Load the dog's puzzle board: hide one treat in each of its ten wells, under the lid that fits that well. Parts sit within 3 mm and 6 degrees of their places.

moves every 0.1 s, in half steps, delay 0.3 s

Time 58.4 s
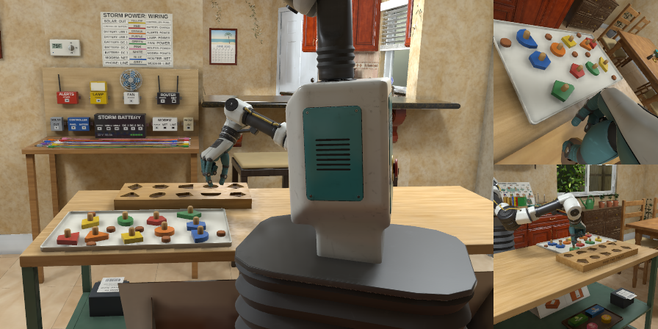C512 R474592617500600500417500444017t515525625i515569626m506544574r490540566l479539559e551561582

R398496418502558501500
R405496417502562501500
R411496417502562501500
R418496420502562501500
R426496423502562501500
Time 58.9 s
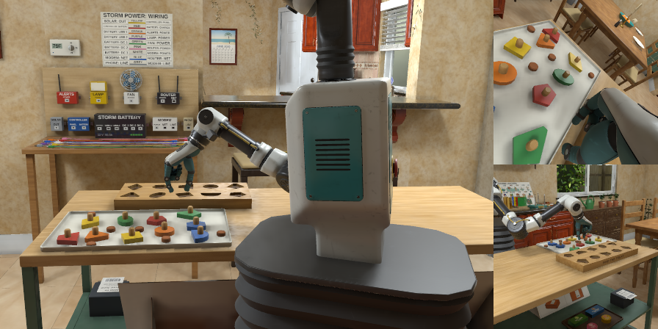C512 R448593599500600500401500484018t515524625i515570626m506544574r490540566l479539559e532579568

R431498426500562500500
R434498425501562498500
R438500426501562498500
R440500427501562498500
R446506432501558498500
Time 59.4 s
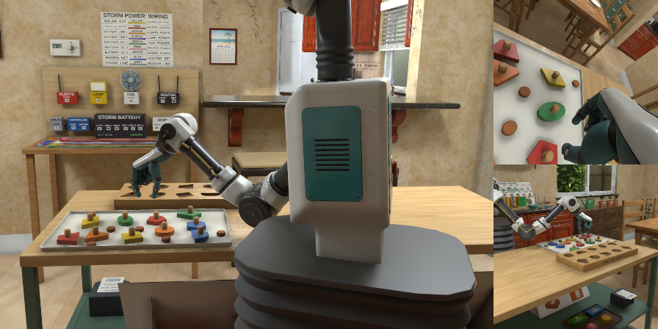C512 R429592581499600499407499536018t515524625i515570626m506544574r490540566l479539559e506589537

R451516440503550497500
R463526454503538497500
R476530468503526499500
R489524480500516500500
R496514490500508500500
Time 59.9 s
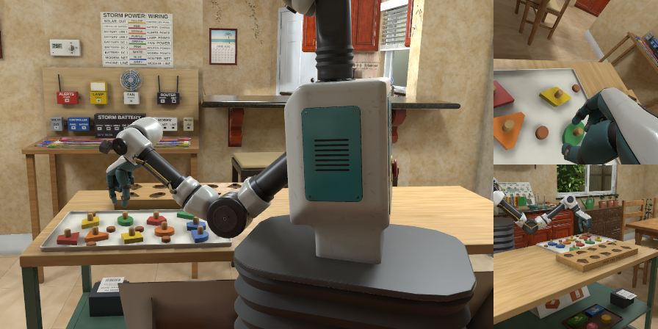C512 R415594565500600500433500575018t515524625i515570626m506544574r490540566l479539559e493584514

hold
hold
hold
R500520500
R500542500
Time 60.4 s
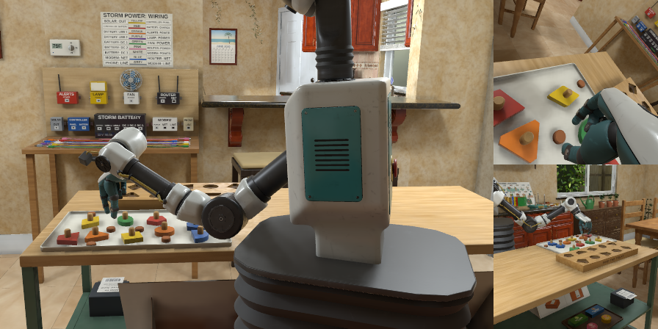C512 R412599562500600500442500581018t515524625i515570626m506544574r490540566l479539559e492584511

R500552500
R500540500
R500526500
R501514498t500506500i500494500
R501504498
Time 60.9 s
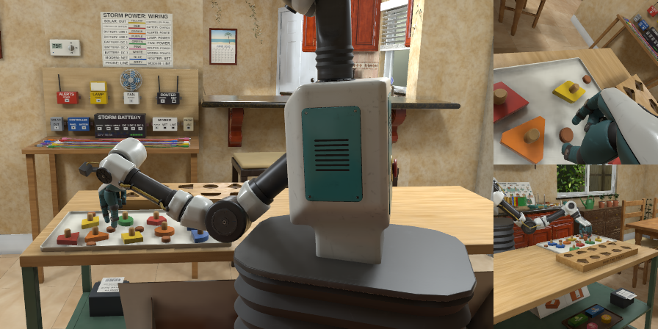C512 R412607562500600500441500581018t515524625i515570626m506544574r490540566l479539559e494586511

R501502498t500506500i500494500
Rt500505500i500493500
Rt500503499i500495499
Rt501509498i501490497m500500498r500500498l500500498
Rt502514495i503485494m500500497r500500497
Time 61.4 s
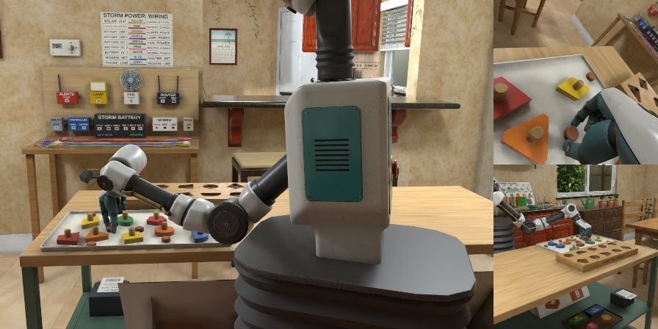C512 R411609562500600500441500581011t515529625i515565626m506544574r490540566l479539559e495587511

Rt502515495l501500497
R502492496t501516495i502485495m500500497r500500497
R502480496m500500497r500500497l501501498
R503460503500502500500i502486496m500500497l501501498
R507438514500506500500m500500497r500500497l500500498
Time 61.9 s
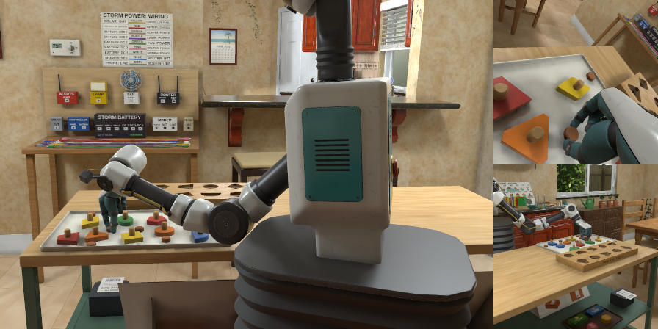C512 R412610562500600500441500581009t515530624i516562625m506544571r490540563l479539556e495587511

R514426534500512500500t502516496m500500497l500500498
R521426559500520500500
R530440589500530500500t502515496m500500497r500501498l500501498
R539462614500540500500
R544484629500546500500
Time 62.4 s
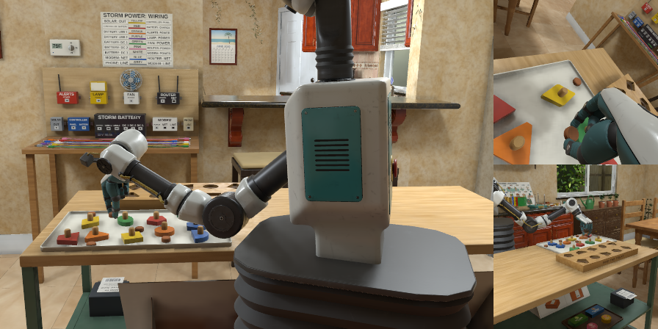C512 R414597568500600500448500585008t515530624i516563626m506544567r490540559l479540553e492583516

R546494634500548500500i502485495m500501498r499501499l500501499
R546494632503548499500
R546494632503548499500
R543498624502544501500m500500499r500501499l500500499
R537504609500538500500
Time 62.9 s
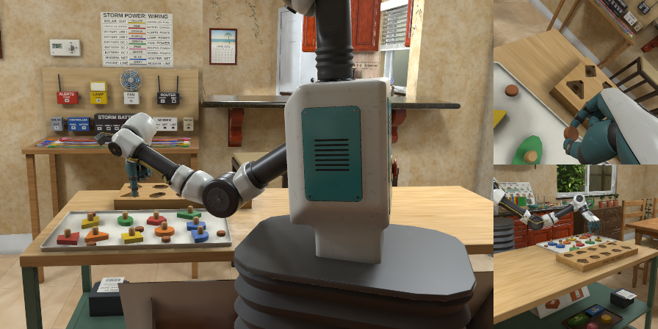C512 R424593599500600500482500598009t515530624i516563626m506545563r490541557l478542552e492575536

R530510584502530501500
R522512557502520501500
R514510530502512501500
R506502511
hold
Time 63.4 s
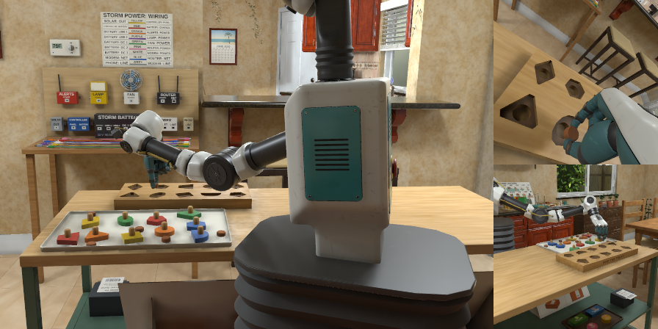C512 R432595624500600500511500599009t515530624i516563626m506545563r490542556l478542551e491564549

hold
hold
R501516498
R501532498t502511497i502489497r500501500
R501540498t500504499i500496499
R501530498t500499500i500501500r500499500
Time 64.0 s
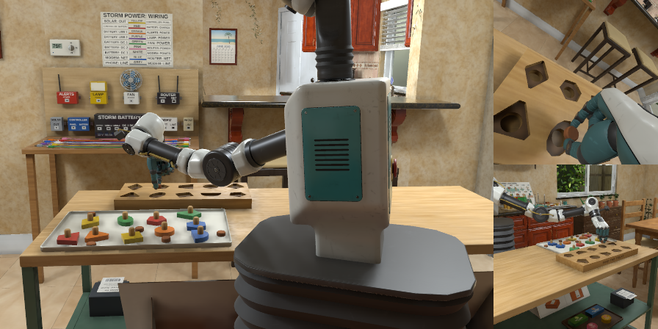C512 R433596626500600500514500599009t515530624i516563626m506545563r490542556l478542551e491562550

R502518496t500497500i500503500r500499500
R502508496t500495500i500505500
Rt500494500i500506500m500499505r500499504l501499504
Rt500496500i499507500m500499506l500499503
Ri499506500m500500506r500499507l501498505
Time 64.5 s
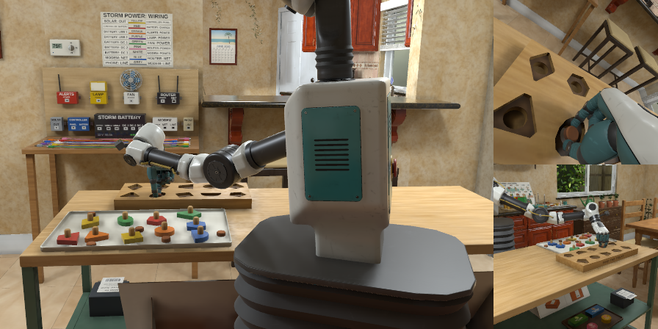C512 R432604626500600500514500599013t515528624i516565626m506545563r490542556l478542551e491564549

Ri499505500m500501504l500499503
Rm500501503r500500504
R503492497t501498500m500500502r500500502l500500502
R503480497m500500502r500500502
R503458493m500500502
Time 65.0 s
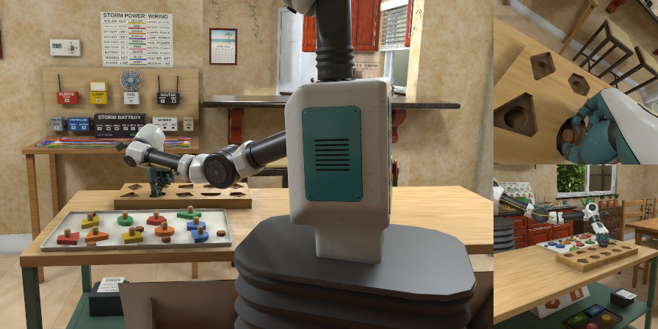C512 R432604626500600500514500599018t515524624i515569625m506545570r490540563l478540556e491564549

R501434483t500499500i500503500m500499503l501500502
R501436461t500506499i501494499m500499501l501500501
R500456433t500501500i500497500m500499501l501500502
R501480405t500504500i500496500l500499500
R499490383500502500500t500498501i500502501m500500501l500500501
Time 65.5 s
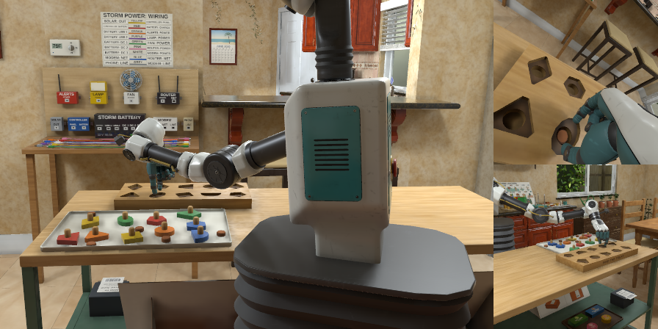C512 R432596624500600500514500599021t515523624i515573625m506544573r490540566l479539559e491564548

R498496369i500500501
R500498361
R500498361499502497500i500499500
R500498359
R500504370
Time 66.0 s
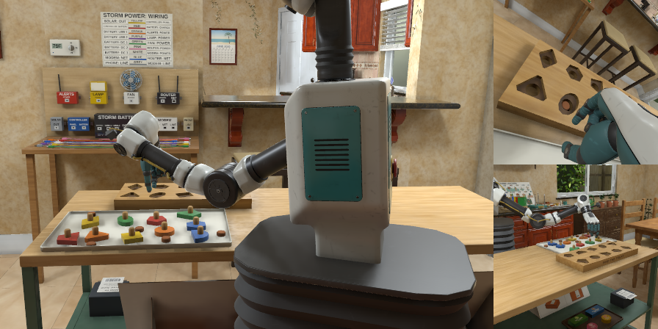C512 R432592599499600501514499599017t515525625i515570626m506544574r490540566l479539560e492577533

R500516387
R500526411
R500528439500502500500
R500522463
hold
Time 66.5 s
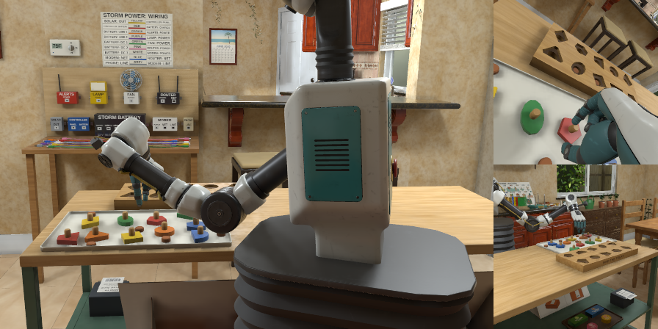C512 R431594569500600501515499599017t515524625i515570626m506544574r490540566l479539560e492584511

R500502494
hold
hold
R501520498
R498542499
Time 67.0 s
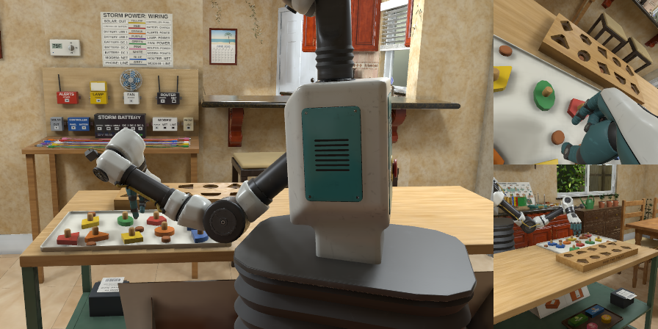C512 R431599562500600500516500599017t515524625i515570626m506544574r490540566l479539560e493585507

R500552500
R500538500
R501526498
R501514498t500506500i500494500
R501504498
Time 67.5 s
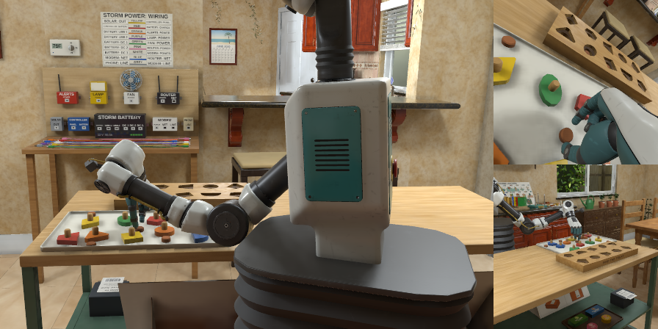C512 R431607563500600500516500599017t515524625i515570626m506544574r490540566l479539560e496587507

R501502498t500506500i500493500
Rt499505500i500493500
Rt500505498i501493498l500500499
Rt501510497i502488496m500500497r500500497l500500497
Rt502515495i503484494
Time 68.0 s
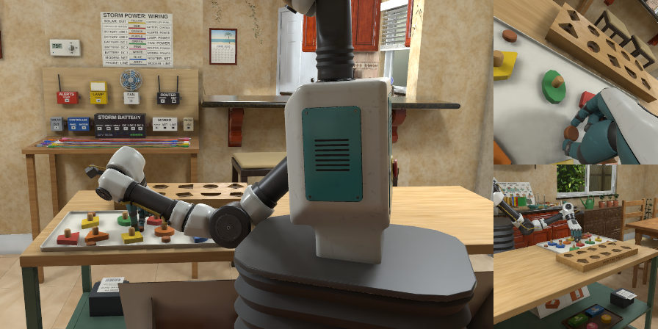C512 R431609563500600501516499599010t515529625i515565627m506544574r490540566l479539560e496588507

Rm500500497r500500497l501500497
R502494496m500500497r500500497l501501498
R502480496m500500497l501501498
R504460502m500500497r500500497l500500498
R508438512500498500500m500500497r500500497l500500498
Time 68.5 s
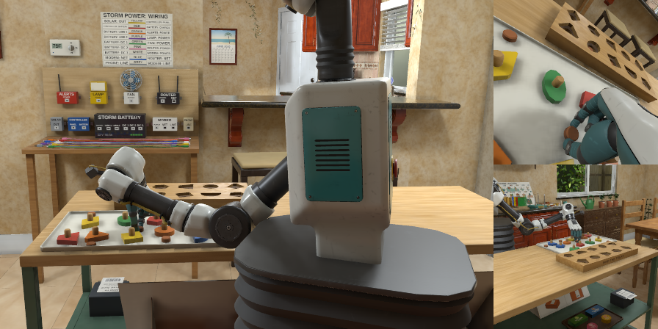C512 R431610563500600501516499599008t515530624i516562625m507544571r490540562l479540556e496588507

R517428531
R528426553500496500500m500500497r500501497l500501498
R538440579500496500500
R549464601500494500500t502515496m500500497l500501498
R557482613500492500500
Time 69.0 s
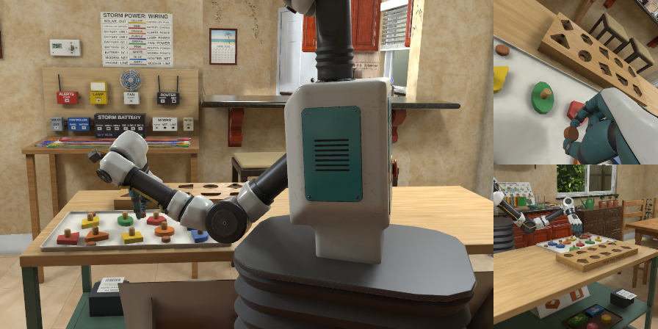C512 R434597568500600500515500599008t515530624i516562625m507544566r490540558l479540553e494585512

R562492617500492500500m500501498r499501499l500501499
R564494616500492500500
R566496612500492500500
R571496610502492501500
R574496609502492501500
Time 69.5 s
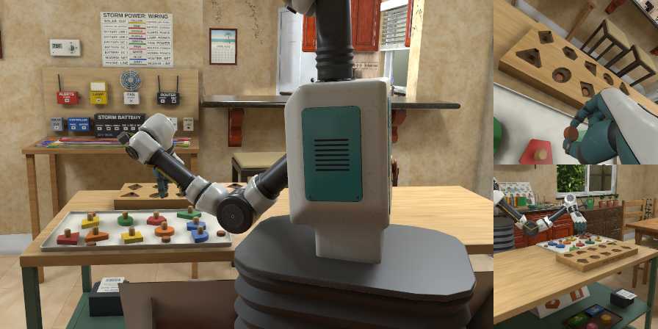C512 R447593595500600499509501600008t516530624i516563625m507545563r490542556l478542551e503587536

R576496608502494501500
R579494607500494500500
R585494603500492500500
R586494599502492501500
R589496598502492501500
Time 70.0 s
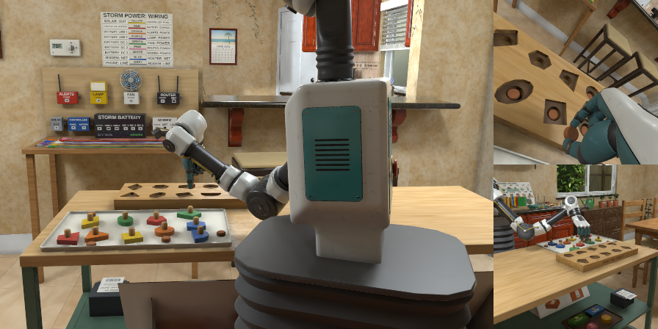C512 R465593622500600500502500600009t516530624i516563625m507545563r490542556l478542551e523584559

R590496596502492501500
R586498590500492500500
R575504575500494500500
R560508558502496501500
R542512539502498501500
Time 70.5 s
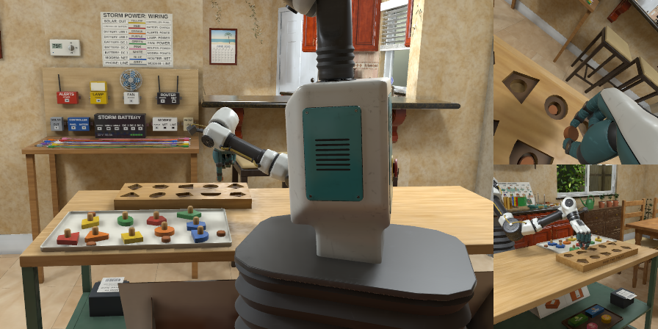C512 R486593646500600500495500600009t516530624i516563625m507545563r490542556l478542551e550571577

R524508521
R511504509
hold
hold
hold
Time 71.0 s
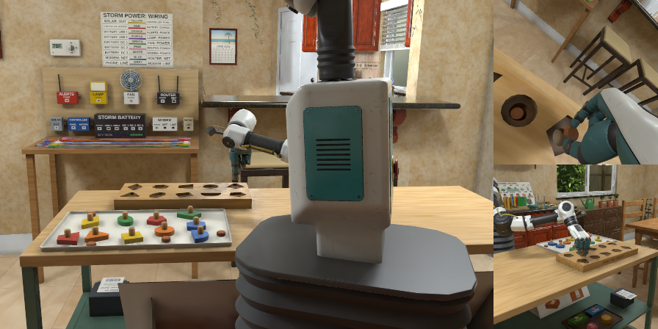C512 R495596656500600500493500600009t516530624i516563625m507545563r490542556l478542551e559564581

R500516496
R499534497t502511497i501490497r500501500
R499542497t501504499i500496499
R501530498t500499500i500501500r500499500
R501516498t499497500i500503500r500499500
R503506499t499495500i500505500
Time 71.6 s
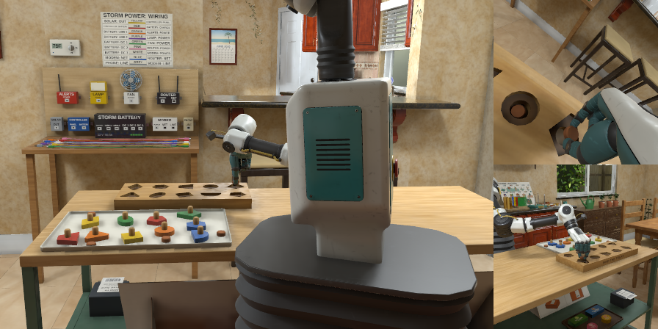C512 R495601656500600500493500600009t516530624i516563626m507545563r490542556l478542551e558567579

R501500498t500494500i500506500m500499505r500500503l501498502
R502500496t499495500i499506500m500499506r500499504l500499503
Ri499505500m500500506r500499507l501498506
Ri499504500m500500506l500499503
Rt499497500i499503500m500500505r500499503l501498503
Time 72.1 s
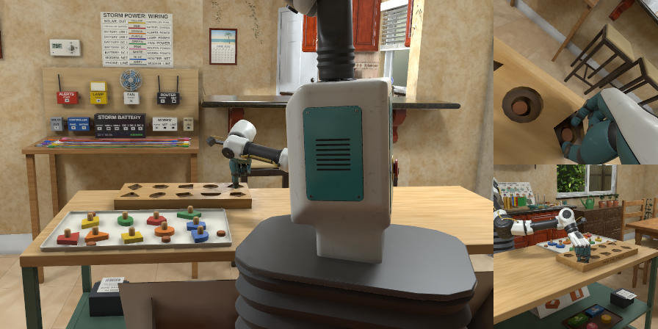C512 R495604656500600500493500600017t515525624i516569625m507544567r490541558l478541553e558568578

R502492496m499499504r500500502l501499503
R502480496t500499500r500500503
R497460492500498500500t501505499i501495499r500501501
R491436485499494502500t501511498i501489498m500500497r500501498l500501498
R476436468501486503500t501514497i502486497r500500497l500500497
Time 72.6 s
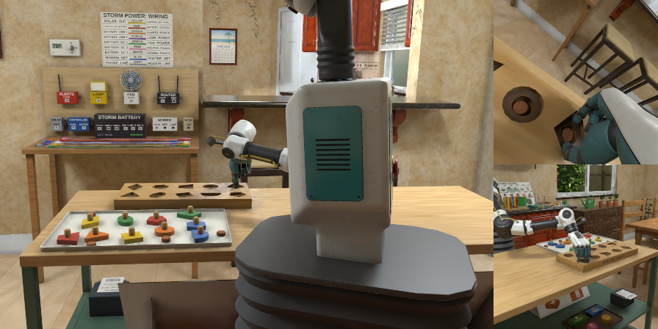C512 R495603656500600500493500600019t515524624i515572625m506543574r490540565l479539559e558568579

R461454449500478504500t499496501i499504501m500500501r500500501l500500501
R438478426500468506500t499491502i499507502m500500502l500500502
R419490408496460509500m500500502r500500502l500500502
R410496395495454511500m500501501r500500501l500500501
R407496390495452511500t500498500
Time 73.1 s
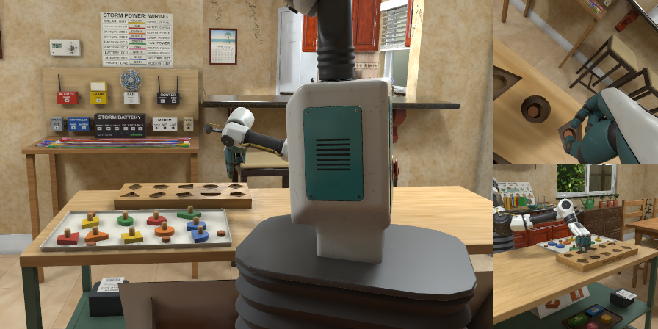C512 R487593648497600500480499598013t515528624i515568625m506543573r490540565l479539559e561564581

R407496390494452510500
R409496390494454508500m500500501
R410498389494452508500
R411496387494452508500
R414496384492452510500
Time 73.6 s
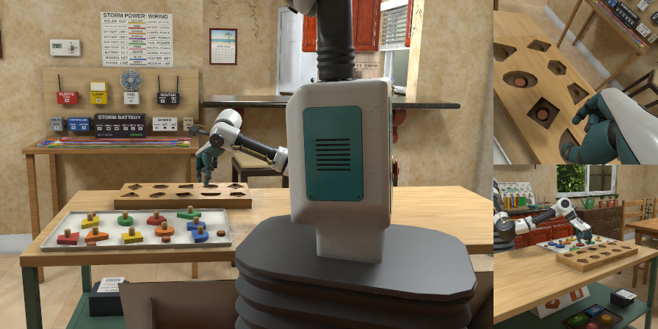C512 R464592622491599494444500583018t515524624i515570625m506544574r490540566l479539559e552575574

R416496385491452507500
R420496382491452507500
R420496382491452507500
R422498381490454504500
R423498379490452504500
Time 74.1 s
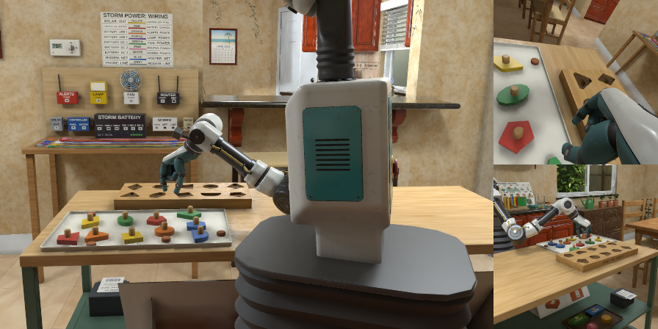C512 R443592594489598483416500554018t515524624i515570625m506543574r490540566l479539559e532587561

R426496376490452504500
R427496374490452502500
R427496374488454502500
R429496375489454500500
R435502382489456500500
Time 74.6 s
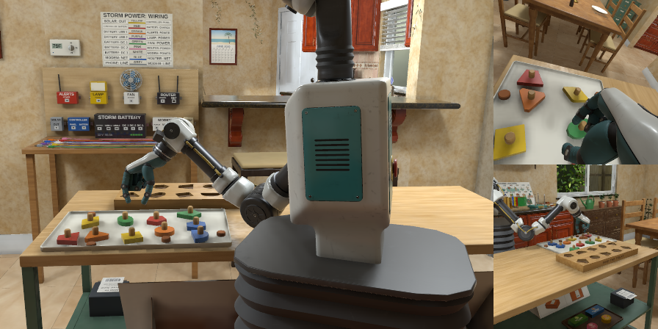C512 R424593565495596472401500516018t515524624i515570625m506543574r490540566l479539559e510588543

R445514394491460501500
R457524417493470501500
R470528442496480500500
R484522465497488501500
R494510484
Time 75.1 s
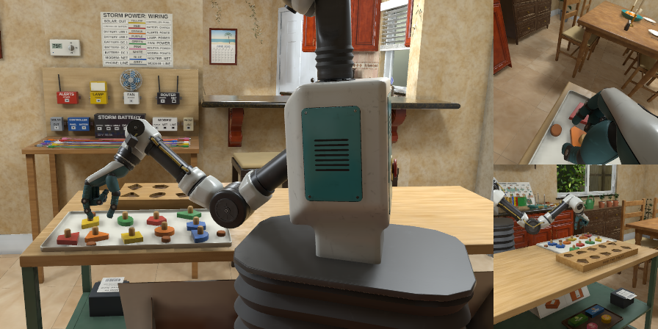C512 R409595538507593464402500482018t515524624i515570625m506543574r490540566l479539559e494582528

hold
hold
hold
hold
hold
R503520499
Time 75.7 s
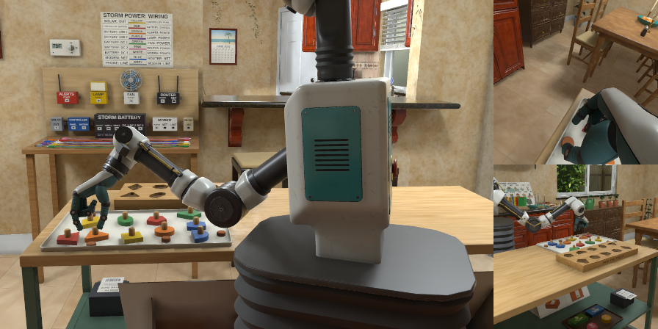C512 R407599534508593463403499477018t515524624i515570625m506543574r490540566l479539559e493582526

R503544499
R503554499
R501540498
R503526497
R503514497t501504500i500495500
R502506496
R501502498t500504500i500495500
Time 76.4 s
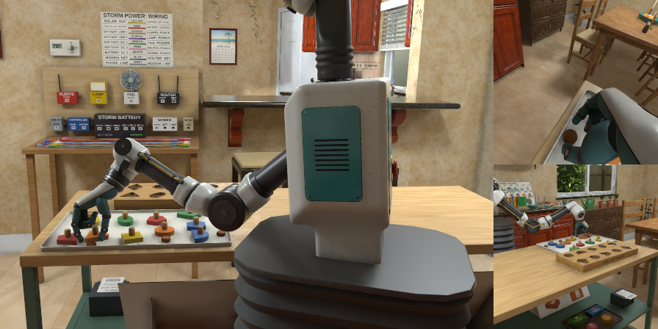C512 R407608534508593463403500477018t515524624i515570625m506543574r490540566l479539559e495584525

Rt500504500i500495500
Ri500495500
Rt499501500
Rt500505499i501495498m500500499
Rt500510497i501490496m500500497r500500497l501501498
